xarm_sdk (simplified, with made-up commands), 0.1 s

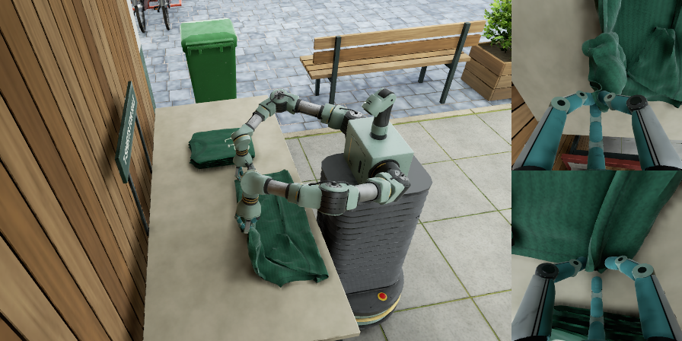R 567 -268 827, 0 0 -100, 97 -26 0, 30, tips 0 -23 147, 20 12 147, -20 12 147. L 618 216 990, 14 0 -99, -92 -38 -13, 1, tips 0 10 144, 5 -5 143, -5 -5 143. Base. Camera 700 1183 2117, -10 -75 -65, -99 17 -4
right.set_servo_cartesian([566.8, -267.9, 826.9, 180.0, 0.0, 75.0])
right.set_gripper_position(182)
right.move_thumb(0.0, -23.4, 146.7)
right.move_index(19.9, 11.6, 147.0)
right.move_middle(-20.0, 11.7, 146.7)
left.set_servo_cartesian([617.6, 216.1, 990.3, -172.4, -3.1, -68.1])
left.set_gripper_position(3)
left.move_thumb(0.0, 10.3, 144.4)
left.move_index(5.3, -5.1, 143.3)
left.move_middle(-5.0, -4.9, 143.0)
base.move(0.0, 0.0, 0.0)

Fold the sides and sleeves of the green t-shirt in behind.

right.set_servo_cartesian([566.8, -268.1, 827.0, 179.9, 0.0, 75.0])
right.set_gripper_position(210)
right.move_thumb(0.0, -25.6, 147.0)
right.move_index(22.1, 12.2, 147.0)
right.move_middle(-22.0, 13.0, 146.9)
left.set_servo_cartesian([617.6, 216.2, 990.4, -172.4, -3.1, -68.1])
left.set_gripper_position(124)
left.move_thumb(0.0, -12.4, 129.6)
left.move_index(-18.7, 11.0, 121.2)
left.move_middle(18.7, 11.1, 122.0)
base.move(-0.1, 0.0, 0.0)
